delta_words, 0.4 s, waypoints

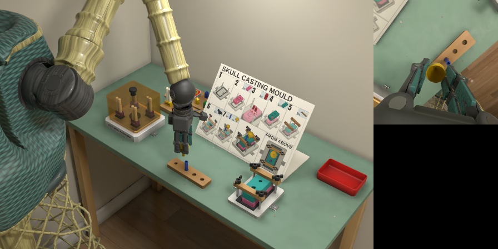R -13 1122 1358, 0 100 0, -24 0 -97, 39. Base. Camera 1230, 0 60 80, 100 0 0

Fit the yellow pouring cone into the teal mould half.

R right 81 up 34 near 13 ccw 9 close 1 B500500500
